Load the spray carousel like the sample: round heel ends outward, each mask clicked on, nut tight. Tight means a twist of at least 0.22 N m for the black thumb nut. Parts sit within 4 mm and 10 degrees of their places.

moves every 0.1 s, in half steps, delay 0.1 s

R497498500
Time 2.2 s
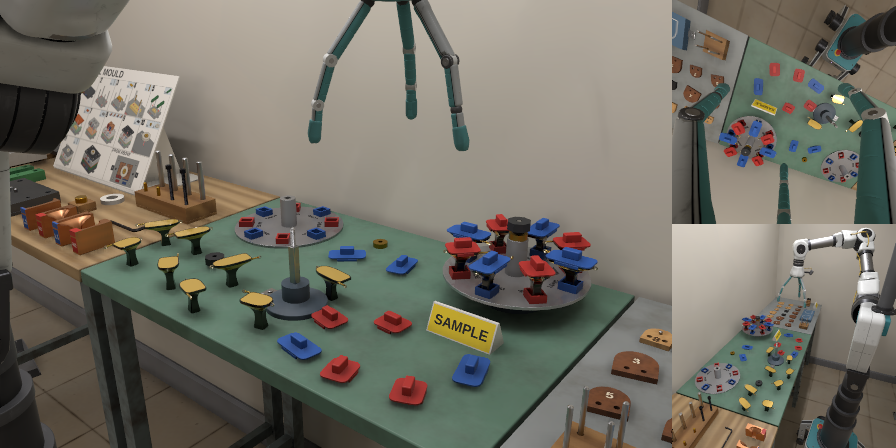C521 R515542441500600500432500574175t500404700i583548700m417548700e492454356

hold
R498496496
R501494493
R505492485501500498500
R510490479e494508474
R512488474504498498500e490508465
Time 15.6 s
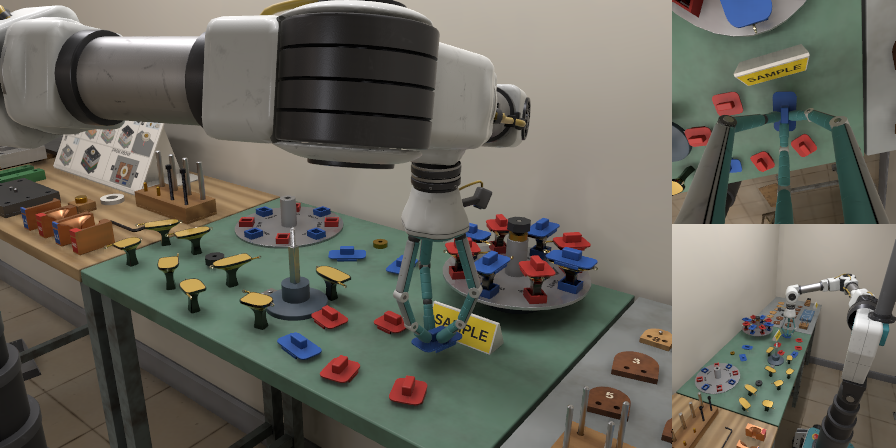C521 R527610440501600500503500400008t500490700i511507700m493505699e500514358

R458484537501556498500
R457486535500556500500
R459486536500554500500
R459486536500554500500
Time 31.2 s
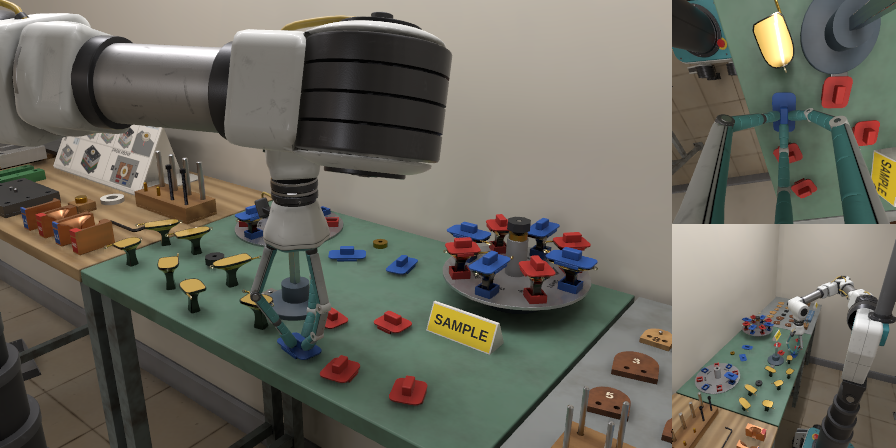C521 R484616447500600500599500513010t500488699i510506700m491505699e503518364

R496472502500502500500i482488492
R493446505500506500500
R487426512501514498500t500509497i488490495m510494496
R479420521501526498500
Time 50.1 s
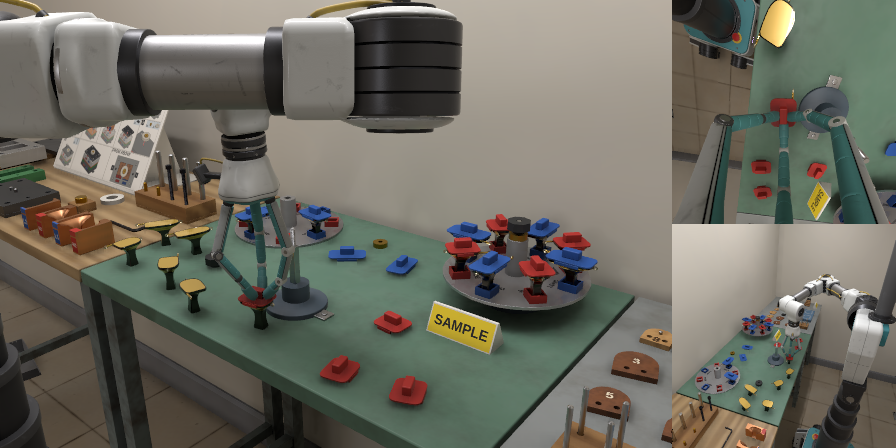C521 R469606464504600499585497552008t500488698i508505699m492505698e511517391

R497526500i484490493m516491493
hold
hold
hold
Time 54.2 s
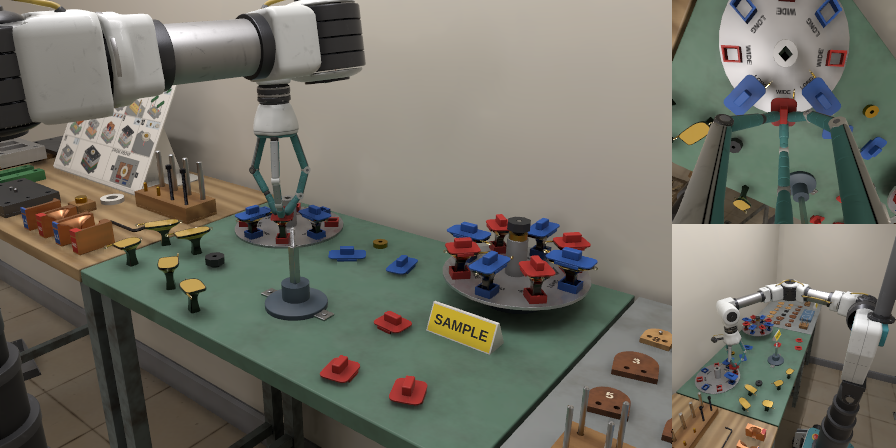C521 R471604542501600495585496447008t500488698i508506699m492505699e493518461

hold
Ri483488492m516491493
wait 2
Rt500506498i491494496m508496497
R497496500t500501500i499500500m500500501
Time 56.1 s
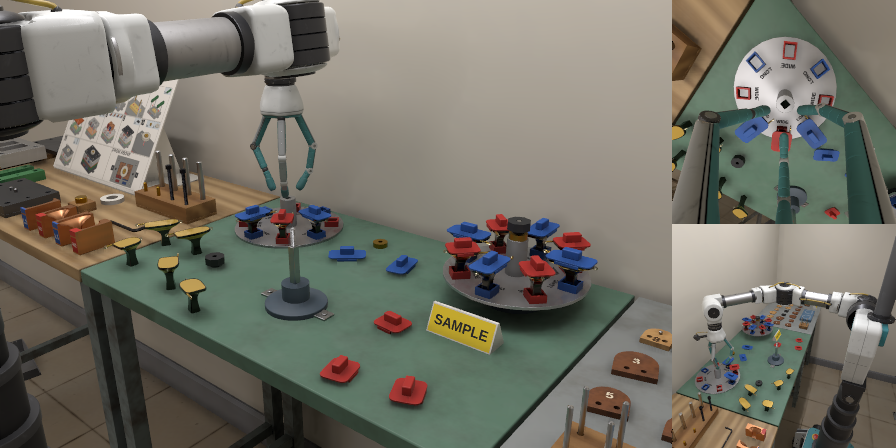C521 R472599562500600499588500453048t500469699i526515699m474515699e481518474

hold
hold
hold
hold
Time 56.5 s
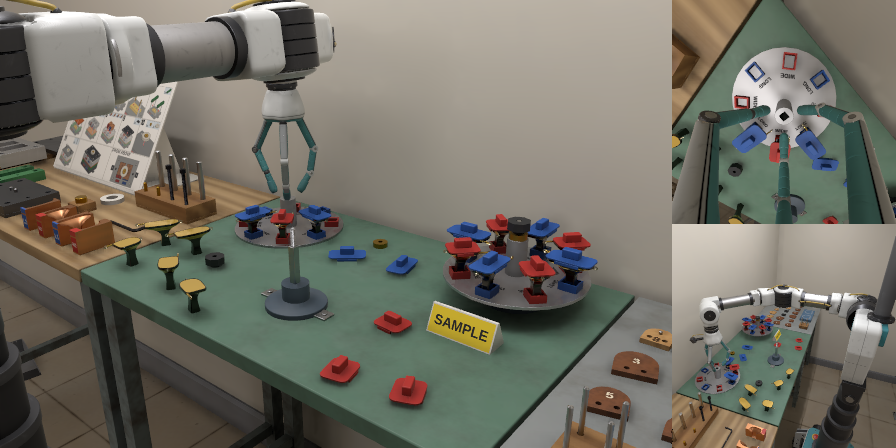C521 R472601565500600500589500454048t500469699i526515699m474515699e479520476

R498514499t500504500i496498500m504498500
R498528499
R497534500t500504500i496498500m504497500
R497528500t500504500i496498500m504497500
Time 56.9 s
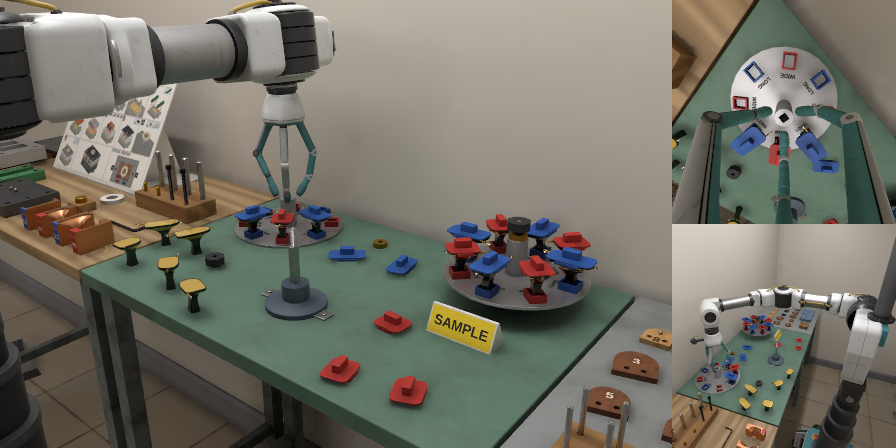C521 R473604565500600500589500454040t500473699i522513699m477513699e479521476

R497518500t500504500i496498500m504498500
Rt500504500i496498500m504498500
Rt500504500i496498500m504498500
Rt500504500i496498500m504498500
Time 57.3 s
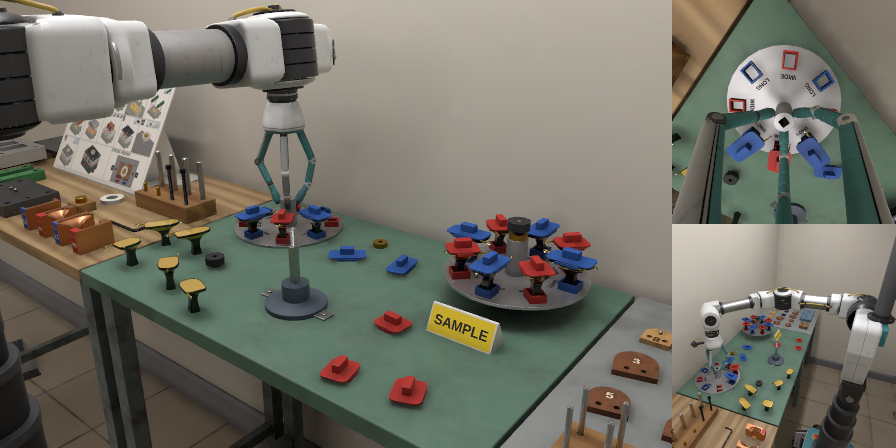C521 R472607565500600500589500454030t500478699i518511699m481511699e478523477

R496498499t500501500i499499500m502499500
Rt500514495i481489492m519489492
Rt500528489i464479482m536479482
Rt500537483i453473472m547473472
Rm546473473
Ri453474473
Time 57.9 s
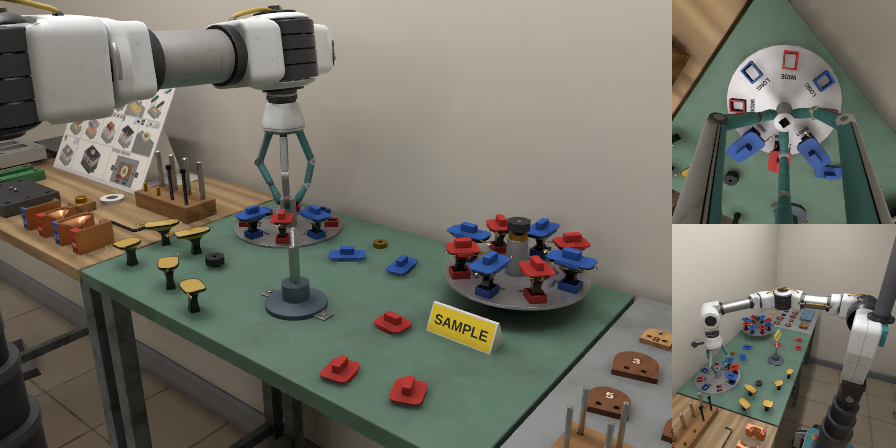C521 R472607565500600500589500454024t500482698i517510698m484510699e478523477

Rt500534485
R498494499
R498478496
R499460492500504500500
R499438470500514500500
R501424443500528500500m547474473
R505420417500540500500
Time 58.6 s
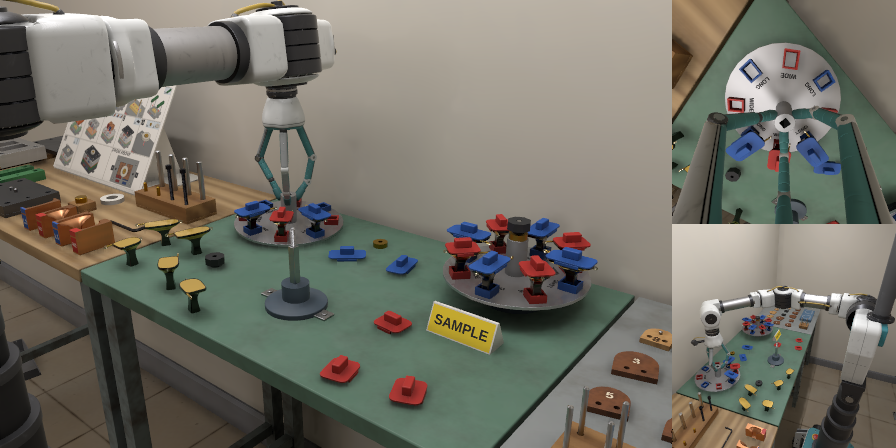C521 R472603564500600500588500452024t500483697i516510699m483510699e480521475

R506414400500548500500
R507418390500552500500
R506422389499554502500
R507428387499554502500
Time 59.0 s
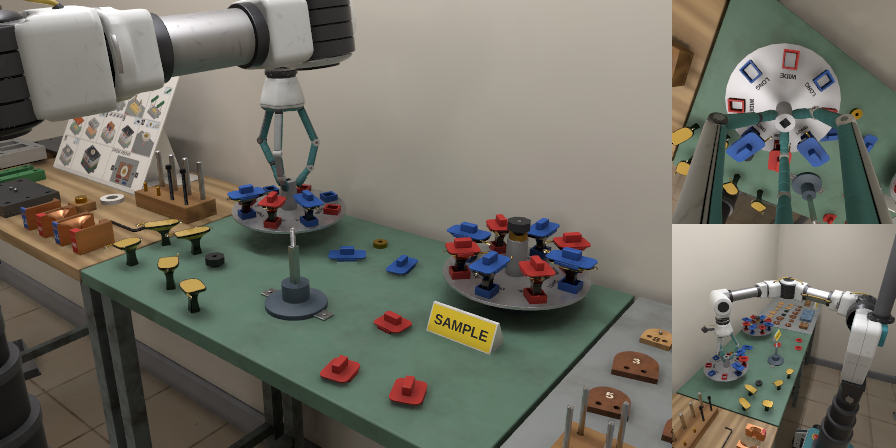C521 R474592551501600501575500433024t500483697i516510699m483510699e491513463

R507432387499554502500
R507434387497554500500e546462403
R507436387497556500500e539458405
R506436389497556500500
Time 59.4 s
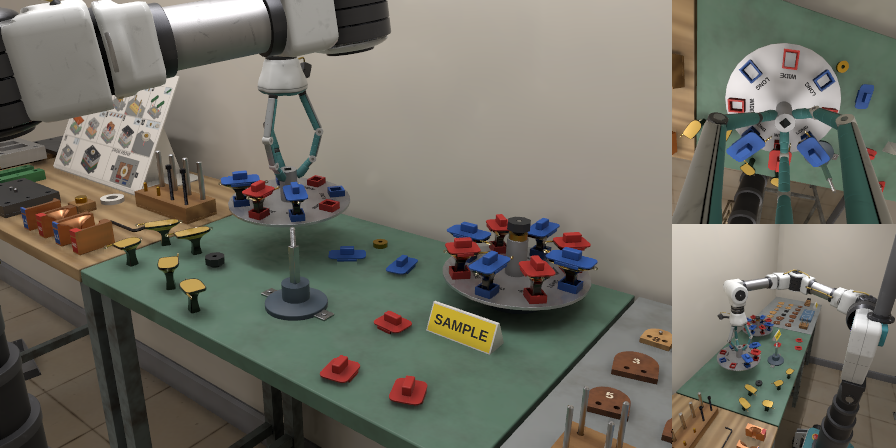C521 R476582533500600501552501415024t500483697i516510699m483510699e501507447

R506438389497556500500
R506440389499554502500t500533486i452473472m548474472
R506442389499554502500
R507448387499554502500
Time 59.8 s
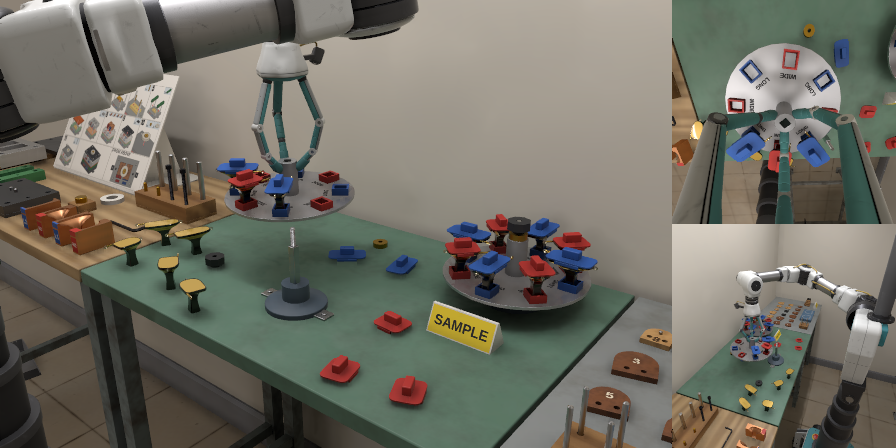C521 R477573516500600501525500403024t500483697i516510699m484510699e506500432

R507452387497554500500
R506460389497554500500
R507468390497554500500
R505486396499550502500
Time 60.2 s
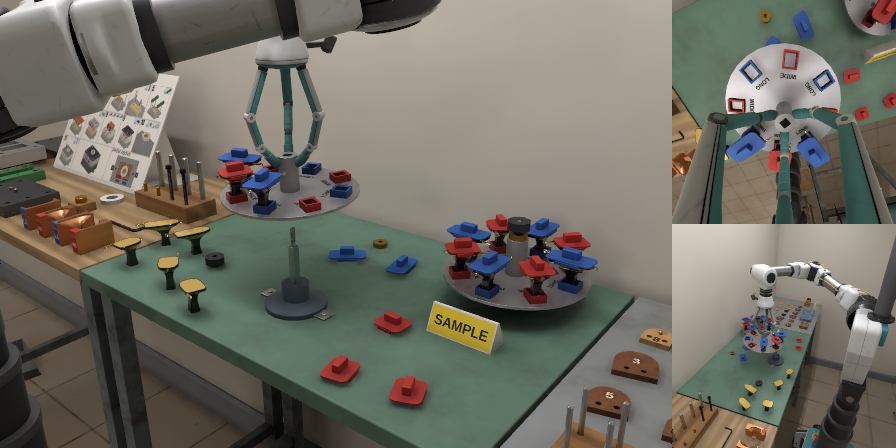C521 R479566499500600501496501400024t500483697i516510699m484510699e509498415

R506502407500546500500e502508402
R502524430500534500500e501514425
R499536455498522499500e502518452
R497530476497512500500e501516477
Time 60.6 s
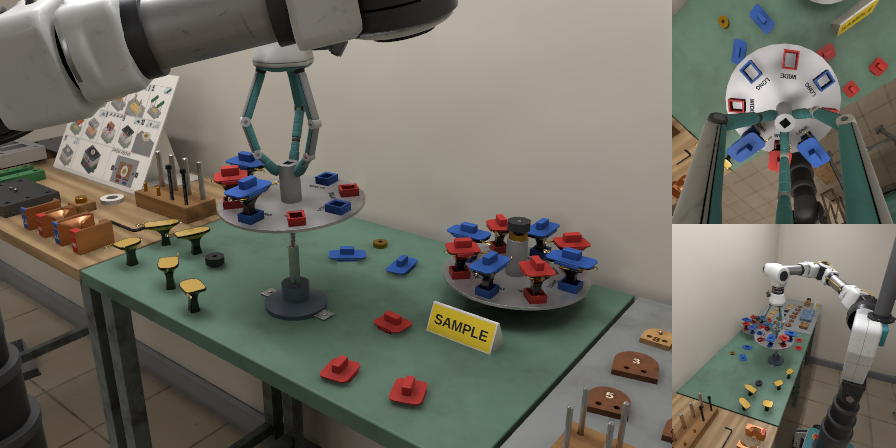C521 R480566484500600501471501404024t500483697i516510699m484510699e509498400

Re502510486
R497504497t500532487i452474472
hold
hold
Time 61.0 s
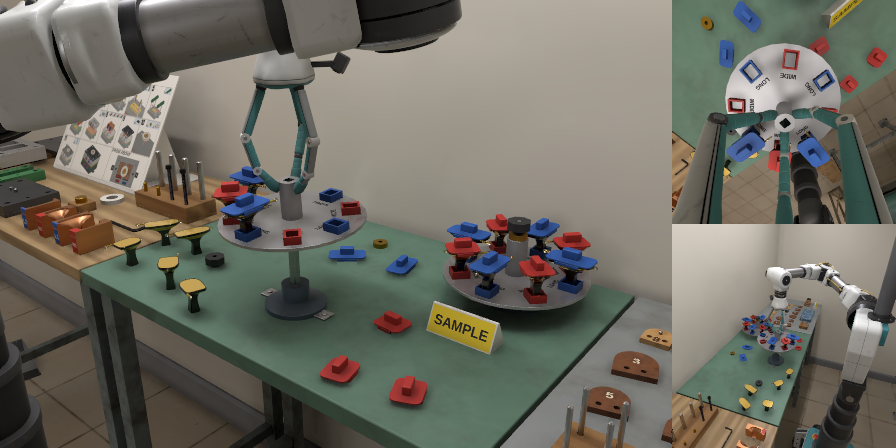C521 R480571481500600500466500406024t500483697i516510699m484510699e510500398

hold
R499494502499500502500
R497494503497500503500
R499496504i451475472m549475472
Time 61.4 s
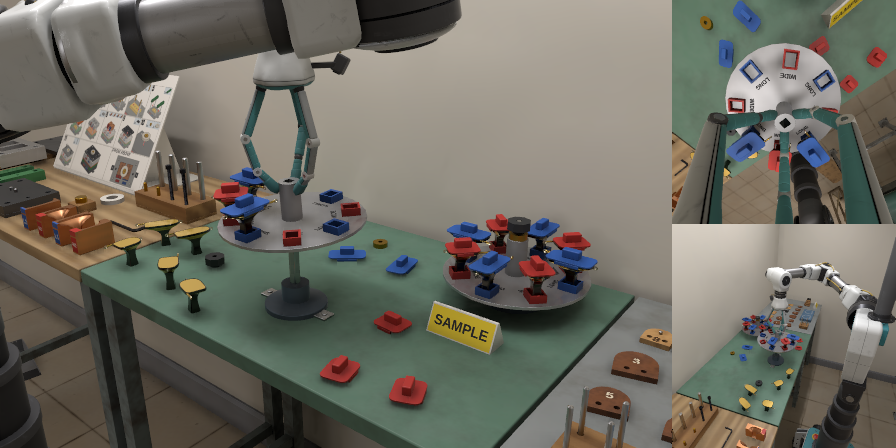C521 R480571481500600500466500406024t500483697i516510699m484510699e510500398

R499498504496498505500
R500500503
R499506502496498505500
R497512500
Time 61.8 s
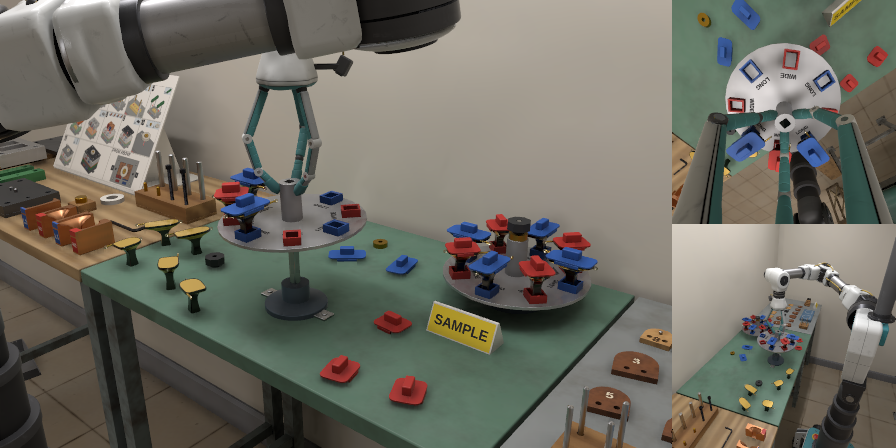C521 R481572481498600498467497406024t500483697i516511699m484511699e510501399

R496520502
R496526502
R497528500
R497528500
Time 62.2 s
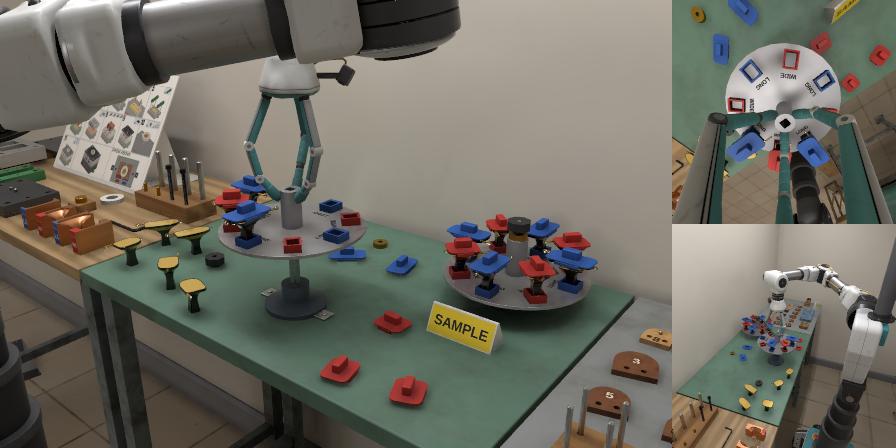C521 R481575481497600497467496406024t500483697i516511699m484511699e510502400

R496528499
R496528499
R497530500
R497538500
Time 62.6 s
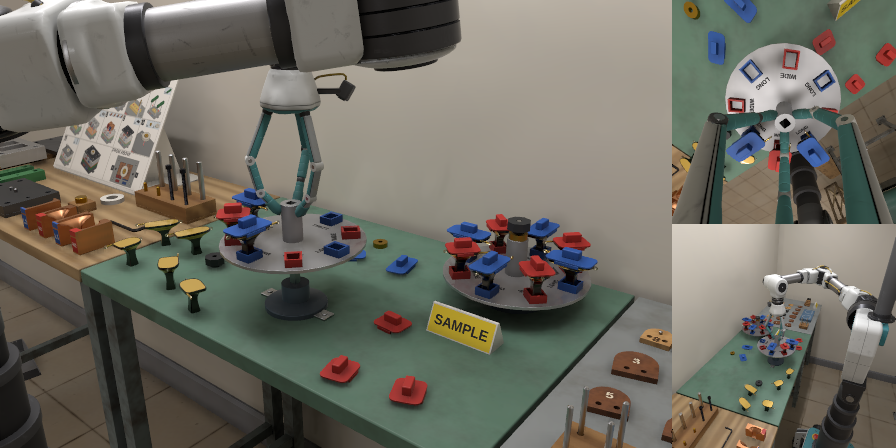C521 R481581481497600497467496406024t500483697i516511699m484511699e511505400

R497548500
R497554500e503522497
R496556499e503524497
R496546499t500531488i451475471m550476471e502520494
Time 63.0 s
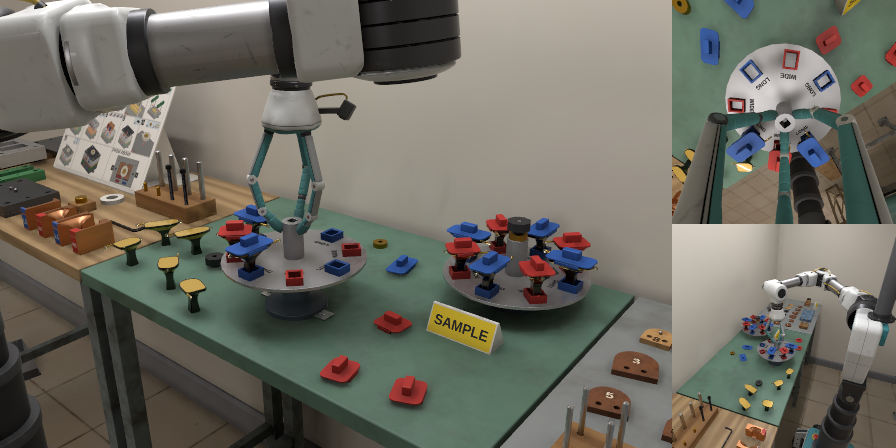C521 R481588481497600497467496406024t500483697i516511699m484511699e511508400

R496536499e501514496
R497524500
R497518500
R497510500
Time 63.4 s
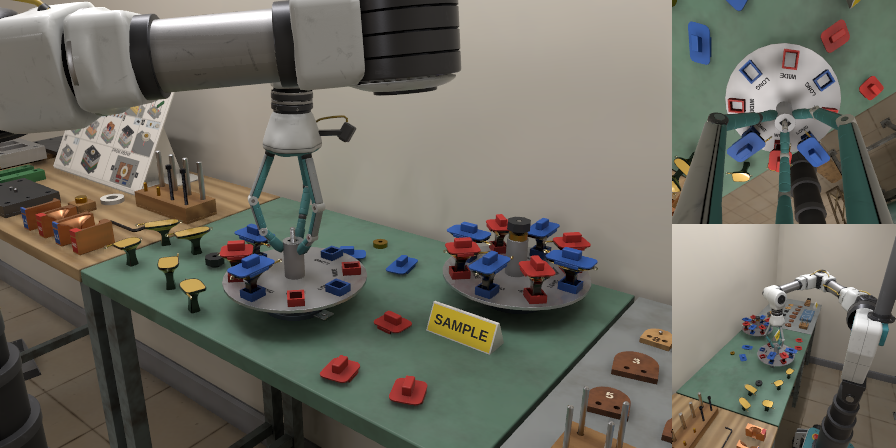C521 R481596481497600497467496406024t500483697i516511699m484511699e511511401

hold
hold
R497502500t500523492i462481481m538481481
R497500500t500508498i486493496m514493496
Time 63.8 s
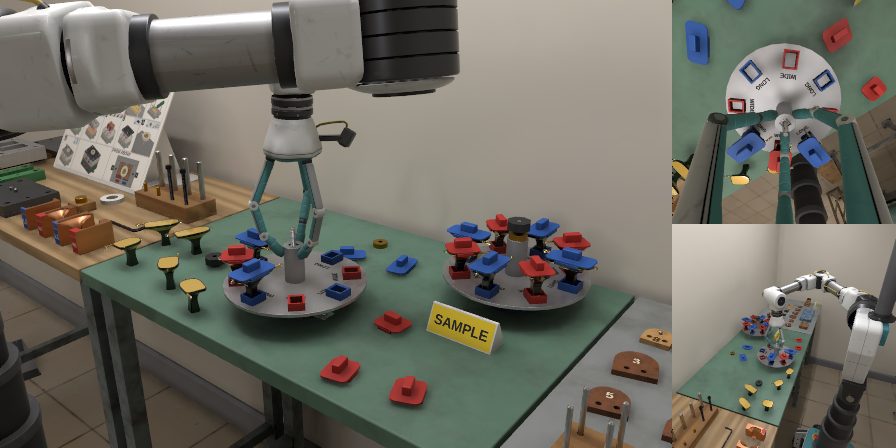C521 R481597481497600497467496406025t500483697i517511699m483511699e511511401

R497498500t500499500i500500501m499500500
R497496500t500499500i501500500m499501500
R497486500t500498500i501501500m499501500
R496474499t500498500i501501500m499501500
R497452497t500495500i504502499m495502499
R498436493501498498500t500494501i505502500m495502500
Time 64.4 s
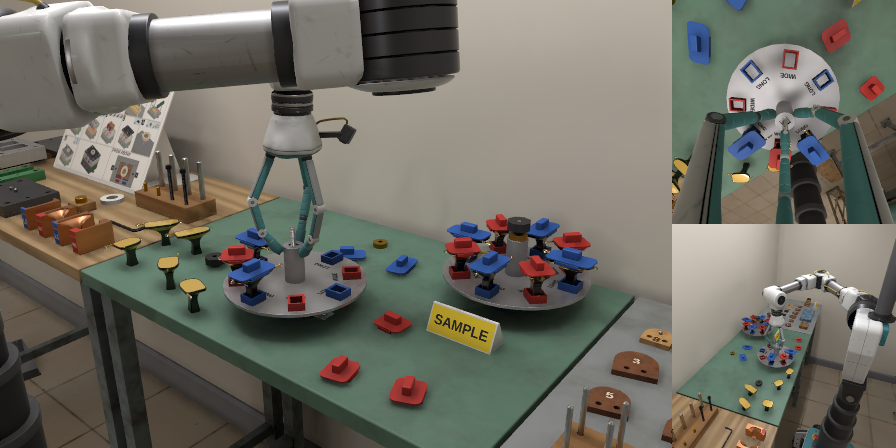C521 R481595481497600497467496406032t500479698i519513699m481513699e511511401

R503428484501492498500t500495501
R506432468501484498500t500497501
R512454449501474498500t500498501m499500500
R517480431500466500500
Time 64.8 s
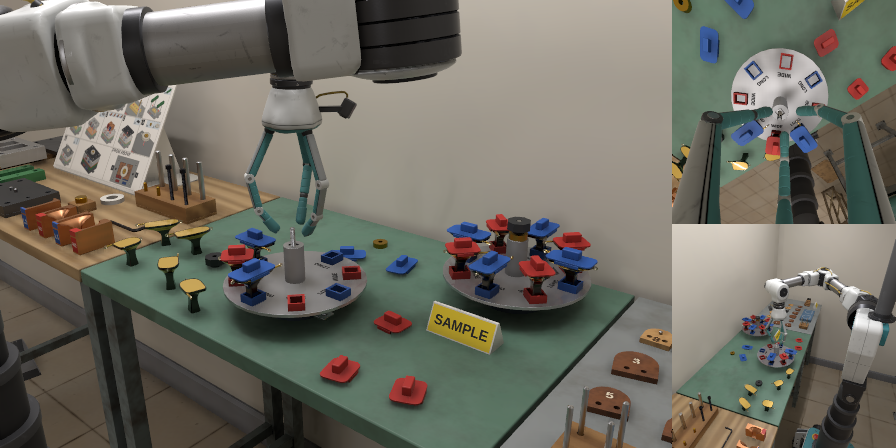C521 R482585478497600497472497404042t500473699i524514699m476515699e511507397

R523510417500458500500
R527532407501454498500
R528546400501450498500
R527552397501450498500
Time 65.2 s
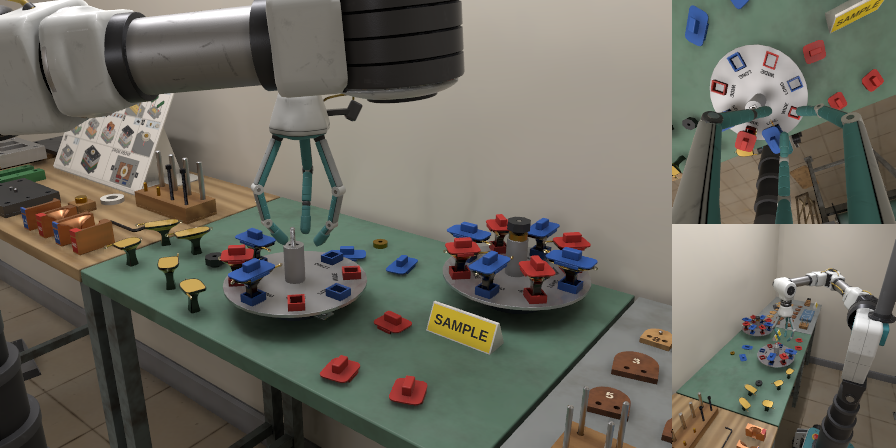C521 R486587466498600498493498400043t500472700i524514699m476515699e509509384

R527556397501448498500
R527556397501448498500
R526558399503448500500
R527560397503448500500
